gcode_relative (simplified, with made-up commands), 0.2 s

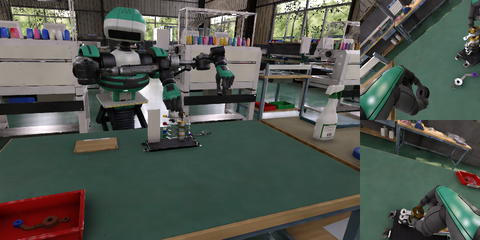R 603 45 143, 16 28 -95, 86 -52 -1, 14, tips 15 26 124, 15 66 125, 6 45 62, -10 42 56, -22 42 51. L 549 318 203, -1 0 -100, -97 23 1, 15, tips 15 -26 124, 15 -67 125, 7 -45 63, -10 -43 56, -22 -42 51. Base. Camera 1396 -486 428, -79 52 -31, 54 84 3

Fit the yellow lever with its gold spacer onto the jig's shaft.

T1 G91 G1 X0.0 Y0.0 Z0.0 A0.0 B0.0 C0.0 S0.3
T2 G91 G1 X0.0 Y0.0 Z0.0 A0.0 B0.0 C0.0 S0.0
